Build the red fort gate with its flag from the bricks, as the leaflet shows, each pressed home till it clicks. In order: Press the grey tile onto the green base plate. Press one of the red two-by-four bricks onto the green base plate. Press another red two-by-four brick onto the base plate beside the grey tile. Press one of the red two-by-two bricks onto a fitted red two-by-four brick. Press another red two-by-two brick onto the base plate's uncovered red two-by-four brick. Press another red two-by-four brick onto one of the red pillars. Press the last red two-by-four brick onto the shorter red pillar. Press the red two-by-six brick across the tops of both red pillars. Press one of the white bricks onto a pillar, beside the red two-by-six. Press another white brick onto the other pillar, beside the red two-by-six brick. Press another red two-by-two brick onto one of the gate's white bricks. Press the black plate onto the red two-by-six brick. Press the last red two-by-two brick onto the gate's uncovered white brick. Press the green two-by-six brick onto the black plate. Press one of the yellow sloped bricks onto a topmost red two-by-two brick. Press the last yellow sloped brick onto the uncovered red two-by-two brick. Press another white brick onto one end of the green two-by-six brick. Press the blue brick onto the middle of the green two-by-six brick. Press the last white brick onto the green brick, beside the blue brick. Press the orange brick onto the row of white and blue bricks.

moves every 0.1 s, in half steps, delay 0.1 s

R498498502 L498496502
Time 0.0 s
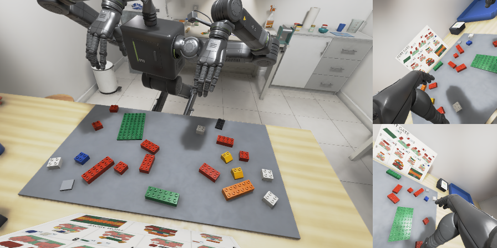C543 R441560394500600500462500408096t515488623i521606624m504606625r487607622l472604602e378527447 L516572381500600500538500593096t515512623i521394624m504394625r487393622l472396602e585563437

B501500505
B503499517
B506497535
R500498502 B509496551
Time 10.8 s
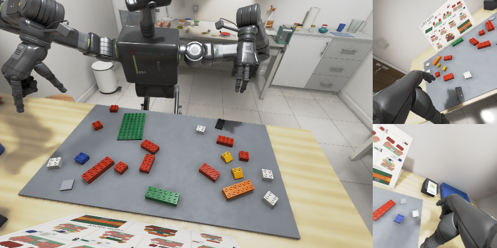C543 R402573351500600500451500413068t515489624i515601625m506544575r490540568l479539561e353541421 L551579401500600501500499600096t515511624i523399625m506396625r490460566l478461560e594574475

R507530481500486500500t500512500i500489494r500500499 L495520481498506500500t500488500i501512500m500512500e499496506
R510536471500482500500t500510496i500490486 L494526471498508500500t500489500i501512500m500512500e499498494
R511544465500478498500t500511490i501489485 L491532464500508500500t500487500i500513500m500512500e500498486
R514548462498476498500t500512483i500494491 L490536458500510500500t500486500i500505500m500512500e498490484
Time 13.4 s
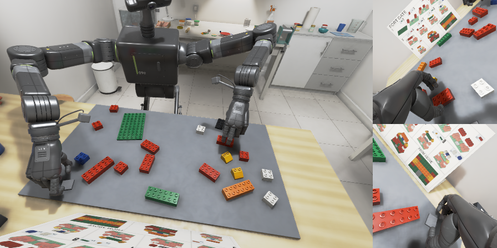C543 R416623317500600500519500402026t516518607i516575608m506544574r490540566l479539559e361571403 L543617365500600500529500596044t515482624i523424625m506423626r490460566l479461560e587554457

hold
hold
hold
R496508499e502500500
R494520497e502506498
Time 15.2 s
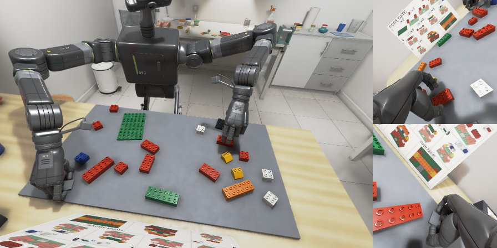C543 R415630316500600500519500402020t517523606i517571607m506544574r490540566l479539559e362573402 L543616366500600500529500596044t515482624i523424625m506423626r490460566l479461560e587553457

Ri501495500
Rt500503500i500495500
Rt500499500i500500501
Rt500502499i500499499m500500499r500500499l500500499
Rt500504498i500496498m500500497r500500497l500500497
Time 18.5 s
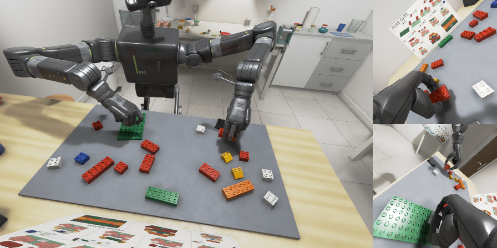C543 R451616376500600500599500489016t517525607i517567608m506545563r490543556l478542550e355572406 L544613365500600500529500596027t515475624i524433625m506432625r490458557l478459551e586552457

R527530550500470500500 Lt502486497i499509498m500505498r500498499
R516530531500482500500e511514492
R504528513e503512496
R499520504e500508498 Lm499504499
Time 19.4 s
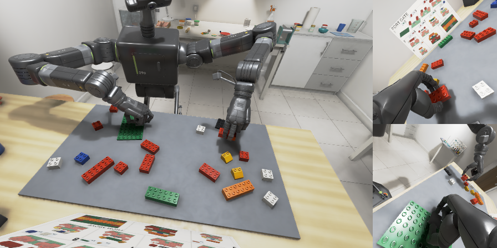C543 R457625385500600500600500508016t517525607i517567608m506545563r490543556l478542550e359578403 L543613365500600500529500596027t515475624i524433626m506432625r490457556l478458551e586553457

R497502504500496500500
R499506506500492500500
R499506506
Li499507498
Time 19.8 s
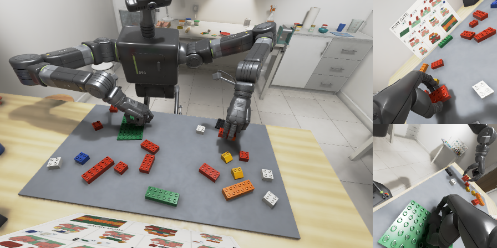C543 R457625385500600500599500511016t517525607i517567608m506545563r490543556l478542550e359578403 L543613365500600500529500596027t515475624i524433626m506432625r490457556l478458551e586553457

R497502504
Lt501490498
R498502502
R496502499
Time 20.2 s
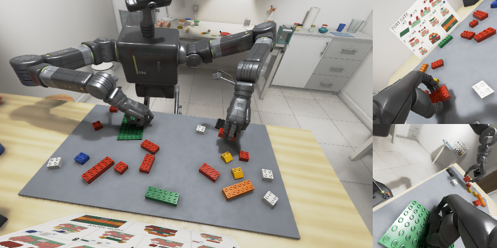C543 R457626386500600500599500512016t517525607i517567608m506545563r490543556l478542550e359579403 L543613365500600500529500596027t515475624i524433626m506432625r490457556l478458551e586553457

R498502500
R498502498 Lt502489497
R500502500
R502502502
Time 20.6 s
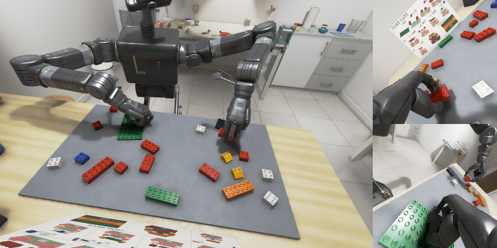C543 R457626385500600500599500512016t518525607i517567608m506545563r490543556l478542550e359579403 L543613365500600500529500596027t515475624i524433626m506432625r490457556l478458551e586553457

R499504504 Lt502487497i499509498m500504499
R497506504 Lt502485496i498510497m500505498
Lt502484496
hold
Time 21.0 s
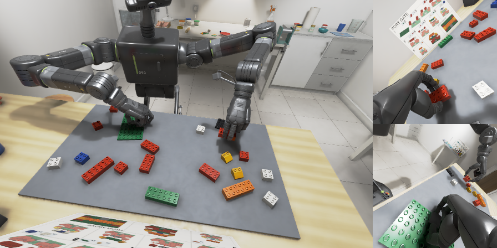C543 R457626385500600500599500512016t517525606i517568608m506545563r490543556l478542550e359579403 L543613365500600500529500596027t516475624i524433626m506432625r490457556l478458551e586553457

R498504502 Li499510497
Lt502483496i499511497m500505499
hold
Rt500503499i500496499 Lt502482495
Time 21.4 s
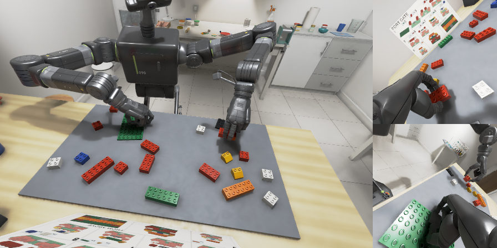C543 R457627385500600500599500512016t517526606i517568608m506545563r490543556l478542550e359579403 L543613365500600500529500596027t516475624i523433625m506432625r490457556l478458551e586553457

R498500502t499500500i500499500 Lt502483496
Rt500499500i500501500 Lt501485496i499510497
R498498502t500498500i500502500 Lt501486497m500504499
R498496502t500497500i500502499 Li499509498
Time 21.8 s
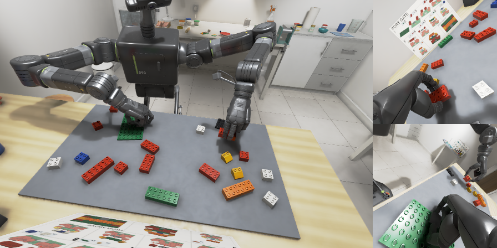C543 R457627385500600500599500512016t517525606i517569608m506545563r490543556l478542550e359579403 L543613365500600500529500596027t515475624i524433625m506432625r490457556l478458551e586553457

R498492502t500496500i500503499 Lt502487497
R498488502t501504501i501495500m500499511r500498511l501497509
R498486502t500504500i500495500 Lt502488497i499508498m499503499
R498488500t500504500i500495500 Lt502489498
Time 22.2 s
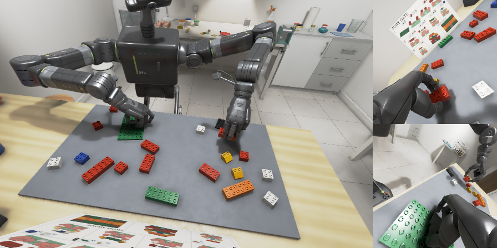C543 R457626385500600500599500512019t517523606i517570608m506544566r490541558l478541553e359579403 L543613365500600500529500596027t515475624i524433626m507432625r490457556l478458551e586553457

R498492498500504498500t500503500i500495500 Lt502490498
R499496496500506498500m500500501 Li499507498m500502499
R497498495500506500500t500502500i500495500 Lt501490498
R497500495t500503500i500495500
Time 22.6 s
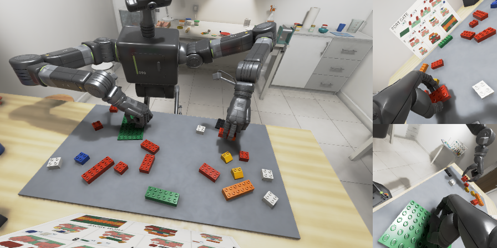C543 R457624385500600501600500510010t517528606i518563608m506543574r490541566l479539559e359578403 L543613365500600500529500596027t516475624i524433626m506432625r490457556l478458551e586553457

R498498498498502500500t500504500i500495500 Lt501489497i499508498
Ri501495500 Lt502488497m500503499
Rt501504500i501495500
R497500504i501495500 Lt502487497i499509498m500504499
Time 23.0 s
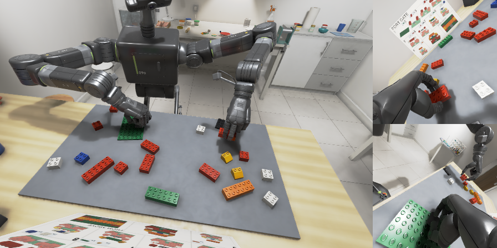C543 R457624384500600500600500508003t517532607i518557608m506543574r490541566l479539559e359578403 L543613365500600500529500596027t515475624i524433626m506432625r490457556l478458551e586553457

Rt500504500i500495500 Lt502486497
R498502502
R498504502t500504500
R498510502i500499499 Lt502488497
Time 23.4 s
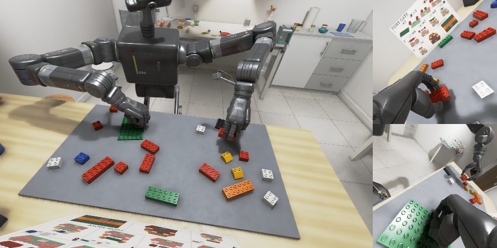C543 R456625384500600500600500508000t518536607i519552608m506543574r490541566l479539559e359578403 L543613365500600500529500596027t516474624i524433626m506432625r490457556l478458551e586553457

R498516502t500504499 Lt502489497
R498522502t500505500e502506498 Lm500503499
R498530502e502508498 Lt501489498i498508498
R496534501502500500500
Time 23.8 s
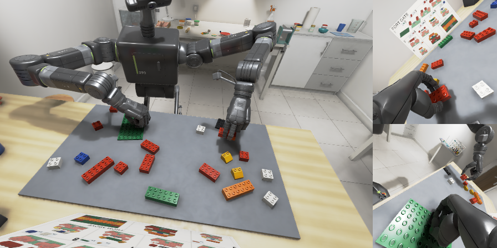C543 R457626384501600499600499508000t518540606i519551606m506543574r490541566l479539559e358579403 L543613366500600500529500596027t516475624i524433626m506432625r490457556l478458551e586552457

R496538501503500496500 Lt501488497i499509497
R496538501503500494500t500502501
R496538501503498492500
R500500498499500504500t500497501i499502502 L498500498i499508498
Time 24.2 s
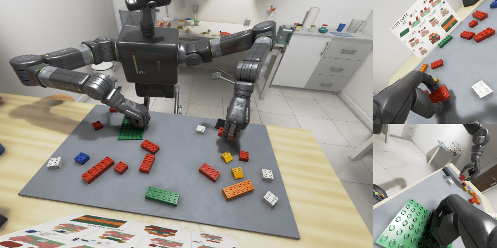C543 R457626384505600500600495507000t518541604i520551605m506543574r490541566l479539559e357580404 L543613366500600500529500596027t515475624i524434625m507432625r490457556l478458551e586552457

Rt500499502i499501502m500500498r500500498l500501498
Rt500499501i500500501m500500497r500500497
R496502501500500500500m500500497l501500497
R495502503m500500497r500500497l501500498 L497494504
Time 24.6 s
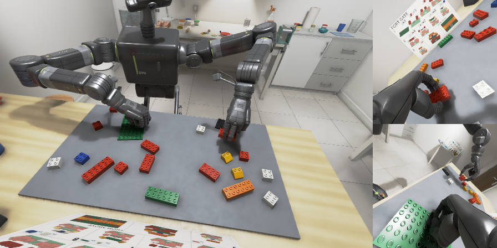C543 R457626383503600500600497507000t518539605i519552606m506544572r490541565l478540558e358580403 L544613365500600500529500596027t515475624i524433625m507432625r490457556l478458551e586553457

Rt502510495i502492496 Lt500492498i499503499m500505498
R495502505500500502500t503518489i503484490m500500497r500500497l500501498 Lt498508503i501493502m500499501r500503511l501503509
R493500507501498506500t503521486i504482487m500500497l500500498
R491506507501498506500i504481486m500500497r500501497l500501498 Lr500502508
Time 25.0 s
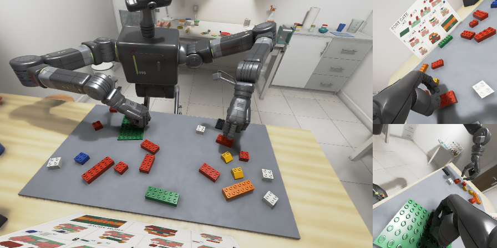C543 R457626383503600500600497507000t518541605i519551606m506544569r490541561l479540555e358580403 L544613365500600500529500596012t516465622i523439624m507436624r490458558l479459553e586553457

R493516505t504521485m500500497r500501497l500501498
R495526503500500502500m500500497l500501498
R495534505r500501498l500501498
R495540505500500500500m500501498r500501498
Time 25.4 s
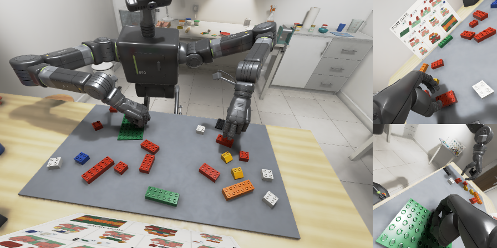C543 R457626384502600500600498508000t518541605i520551606m506544565r490541558l478541553e358579403 L543613366500600500529500596024t515472625i524434625m506434625r490460566l479461560e586552457

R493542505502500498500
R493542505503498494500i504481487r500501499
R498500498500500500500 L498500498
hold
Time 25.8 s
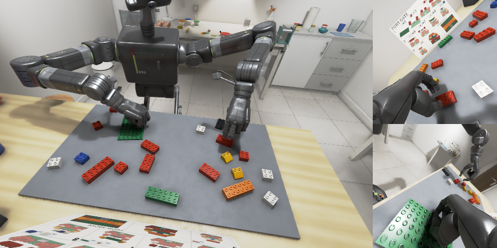C543 R457626384506600500600494507000t518541604i520551605m506545563r490542556l478542551e357582404 L543613366500600500529500596024t515473625i524434625m506434625r490460566l479461560e586552457

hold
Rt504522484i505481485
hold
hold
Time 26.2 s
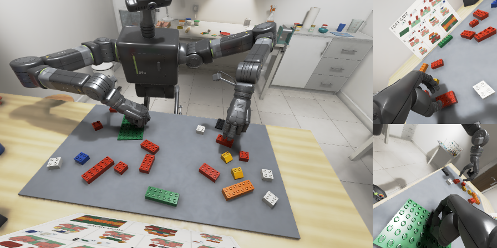C543 R457626383505600500600495507000t518541605i520551606m506545563r490543556l478542551e357581404 L543613365500600500529500596024t515473625i524434625m506434625r490460566l479461560e586553457

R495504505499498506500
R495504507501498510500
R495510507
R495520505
